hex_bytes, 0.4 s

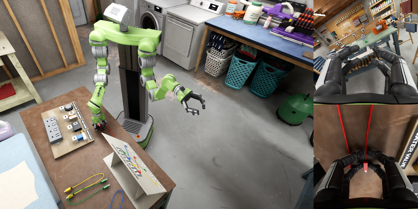R -370 1062 784, -4 100 2, -78 -2 -62, 6, tips 18 -11 146, 18 10 147, -18 12 148, -18 -13 147. L 268 653 622, 64 10 -76, -70 48 -53, 29, tips 18 23 147, 18 -23 146, -18 -23 146, -18 23 146. Base. Camera 1078, 4 71 70, 100 -6 0

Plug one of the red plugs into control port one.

800800800800800800FFF80083F8028007CC80980081B7FC8007E47FF800800800800800800C42800800800800800800800800800800800800800800800
